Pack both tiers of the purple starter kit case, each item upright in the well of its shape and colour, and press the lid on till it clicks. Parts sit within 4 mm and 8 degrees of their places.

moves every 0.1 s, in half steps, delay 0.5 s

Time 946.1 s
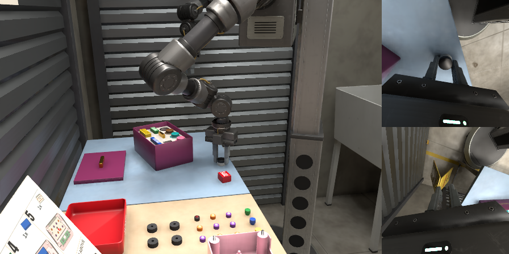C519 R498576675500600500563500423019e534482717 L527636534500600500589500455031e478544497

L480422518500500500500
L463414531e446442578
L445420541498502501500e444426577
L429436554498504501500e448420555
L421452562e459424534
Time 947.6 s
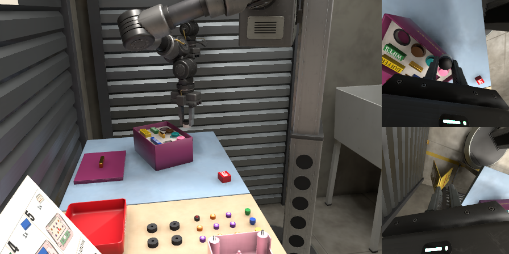C519 R498576675500600500563500423019e534482717 L493606562500600499587500452031e459514517

L476544519
L493532504
L499516498
hold
hold
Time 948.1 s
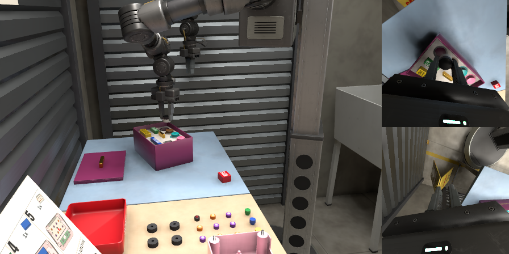C519 R498576675500600500563500423019e534482717 L473607578500600500586499450031e458509526

hold
hold
L500502500
L501506498
L501512498
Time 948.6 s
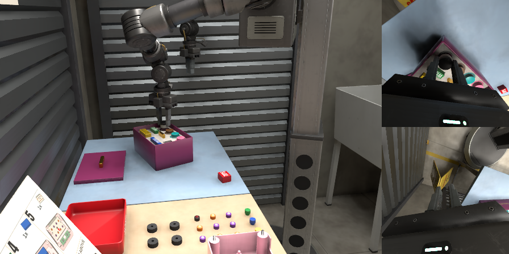C519 R498576675500600500563500423019e534482717 L471613579500600500586500449031e460513528

L501514498
L500514500
L500514500
hold
hold
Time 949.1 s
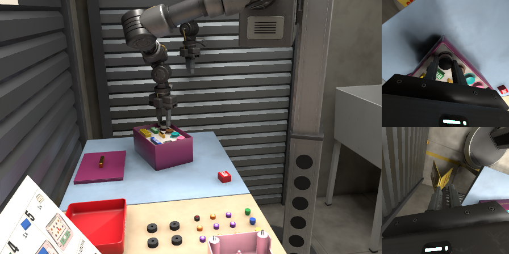C519 R498576675500600500563500423019e534482717 L471613579500600500586500449031e460514528

hold
L500500500500500500510
L500500500500500500506
hold
hold
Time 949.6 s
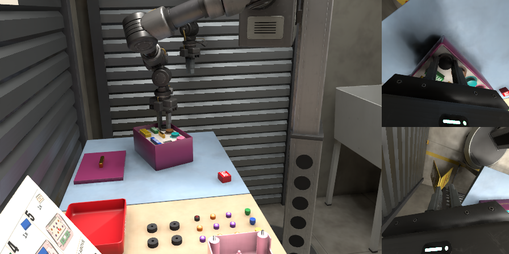C519 R498576675500600500563500423019e534482717 L471617579500600500586500449031e460516528

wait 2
L501486498
L505472495500498500500
L515452479500492500500
L531440459500486500500
L547450436500478500500
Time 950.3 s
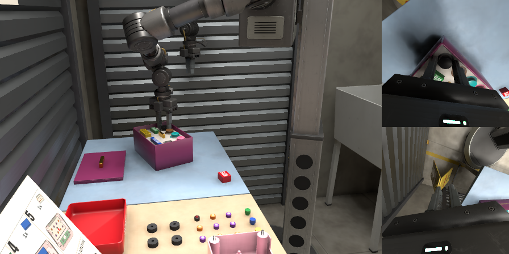C519 R498576675500600500563500423019e534482717 L471617579500600500586500449037e460516528

L560474420500474500509
L568496412499470498500
L569508409499468498500
L568514412499468498500e512522437
L568514412500470500500e515522440
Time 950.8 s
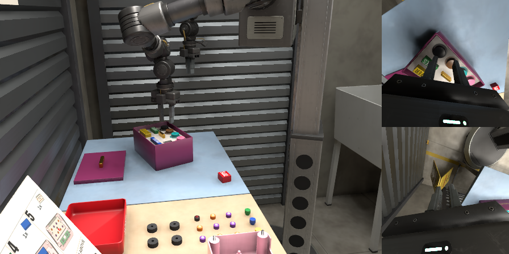C519 R498576675500600500563500423019e534482717 L475607574499600500589501455037e458511523

L568514412500470500500
L570514411500468500500
L568514412499468498500
L568514412499470498500
L568514412500470500500
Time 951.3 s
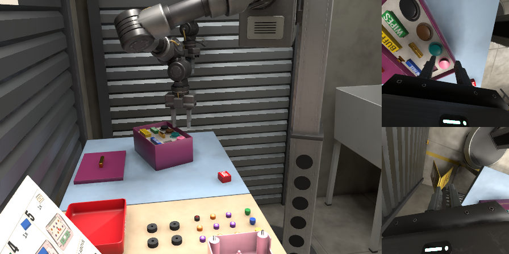C519 R498576675500600500563500423019e534482717 L491607551500600500598500481046e460514506

L568516412498470501500
L568518412498468501500
L567522416500470500500
L557526427502474499500e603498365
L544532439500480500500e599492383
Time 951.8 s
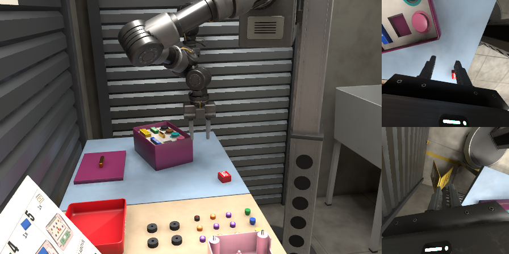C519 R498576675500600500563500423019e534482717 L509610529500600500600500508046e466521488

L526530464500488500500
L512524482
hold
L499504502
hold
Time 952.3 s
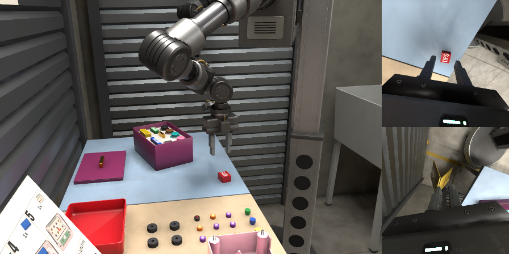C519 R498576675500600500563500423019e534482717 L525616508500600500594500533046e485526460

hold
hold
L500510500
L499524502
L499542504
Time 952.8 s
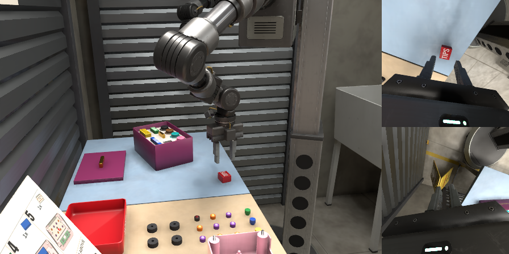C519 R498576675500600500563500423019e534482717 L527620505500600500593500537046e495526450

L500554506
L499552504
L499544502
L499530502
L500518500500500500496
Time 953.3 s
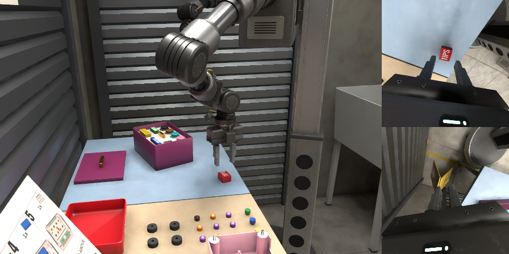C519 R498576675500600500563500423019e534482717 L527623505500600500593500537046e496527450

L500508500
L500504500
L500502500501500502496
hold
L502500499500500500496
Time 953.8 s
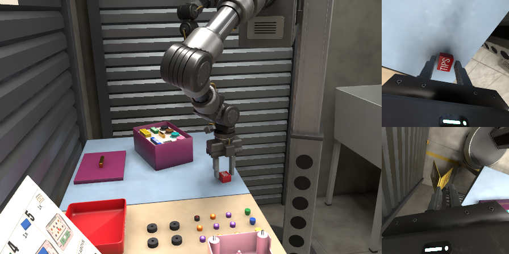C519 R498576675500600500563500423019e534482717 L527634505500600500593500536046e499533452

hold
L500498500500500500496
hold
L500500500500500500496
hold
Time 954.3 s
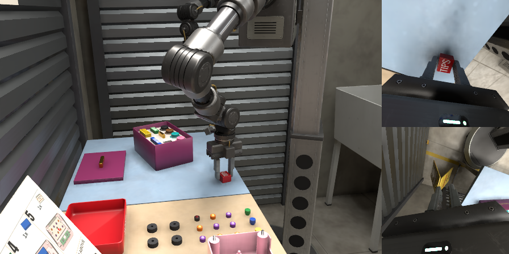C519 R498576675500600500563500423019e534482717 L527635505500600500593500536034e499533452

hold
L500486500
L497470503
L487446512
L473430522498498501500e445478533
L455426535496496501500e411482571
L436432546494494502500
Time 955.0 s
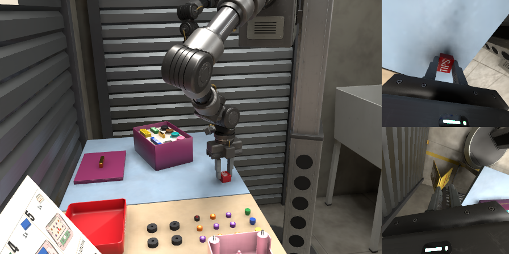C519 R498576675500600500563500423019e534482717 L527635505500600500593500536032e499533452

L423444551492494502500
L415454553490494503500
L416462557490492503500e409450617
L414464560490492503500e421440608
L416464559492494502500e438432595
